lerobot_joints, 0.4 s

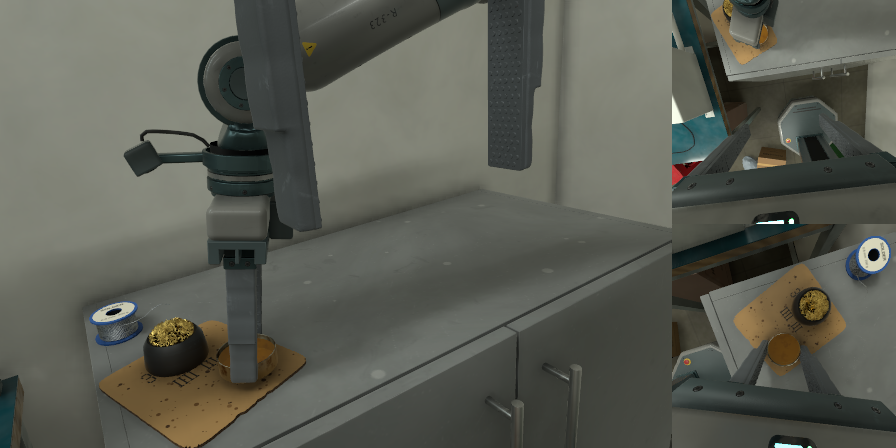R joints 103 -13 -117 69 -67 60 10, 609 218 26, 6 13 -99, 90 -43 0, 59. L joints 113 43 -82 136 -61 94 -85, 382 175 231, 0 0 -100, 0 -100 0, 128. Torso joints 602. Camera 196 329 286, 83 -46 -32, -51 -85 -10
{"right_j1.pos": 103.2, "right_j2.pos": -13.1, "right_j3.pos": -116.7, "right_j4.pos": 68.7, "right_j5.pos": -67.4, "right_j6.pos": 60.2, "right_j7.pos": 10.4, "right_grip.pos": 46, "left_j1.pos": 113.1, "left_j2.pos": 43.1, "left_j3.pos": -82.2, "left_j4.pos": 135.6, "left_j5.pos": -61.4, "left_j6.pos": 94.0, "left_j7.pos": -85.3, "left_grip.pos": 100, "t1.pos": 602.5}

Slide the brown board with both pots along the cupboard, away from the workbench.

{"right_j1.pos": 102.7, "right_j2.pos": -13.3, "right_j3.pos": -116.8, "right_j4.pos": 68.3, "right_j5.pos": -67.5, "right_j6.pos": 60.2, "right_j7.pos": 10.3, "right_grip.pos": 62, "left_j1.pos": 113.1, "left_j2.pos": 43.1, "left_j3.pos": -82.2, "left_j4.pos": 135.6, "left_j5.pos": -61.4, "left_j6.pos": 94.0, "left_j7.pos": -85.3, "left_grip.pos": 100, "t1.pos": 602.5}
